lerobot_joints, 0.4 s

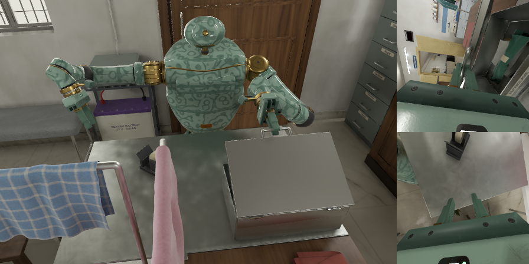R joints 124 88 -80 100 153 -120 -34, 469 -450 199, 24 35 -91, 97 1 26, 40. L joints 74 36 -40 130 45 -114 -1, 627 206 251, 98 7 -20, -20 -1 -98, 10. Torso joints 167. Base. Camera 1332 -43 769, -81 0 -59, 2 100 -3
{"right_j1.pos": 124.5, "right_j2.pos": 88.2, "right_j3.pos": -80.3, "right_j4.pos": 100.1, "right_j5.pos": 152.7, "right_j6.pos": -119.5, "right_j7.pos": -34.4, "right_grip.pos": 36, "left_j1.pos": 73.7, "left_j2.pos": 36.3, "left_j3.pos": -39.8, "left_j4.pos": 130.5, "left_j5.pos": 45.0, "left_j6.pos": -113.7, "left_j7.pos": -0.8, "left_grip.pos": 9, "t1.pos": 166.6, "forward.pos": 0.0, "left.pos": 0.0, "turn_left.pos": 0.0}

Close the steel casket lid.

{"right_j1.pos": 124.4, "right_j2.pos": 88.2, "right_j3.pos": -80.3, "right_j4.pos": 100.1, "right_j5.pos": 152.7, "right_j6.pos": -119.5, "right_j7.pos": -34.4, "right_grip.pos": 36, "left_j1.pos": 68.5, "left_j2.pos": 37.3, "left_j3.pos": -40.5, "left_j4.pos": 134.1, "left_j5.pos": 44.4, "left_j6.pos": -115.6, "left_j7.pos": 1.9, "left_grip.pos": 6, "t1.pos": 166.6, "forward.pos": 0.0, "left.pos": -0.1, "turn_left.pos": 0.0}
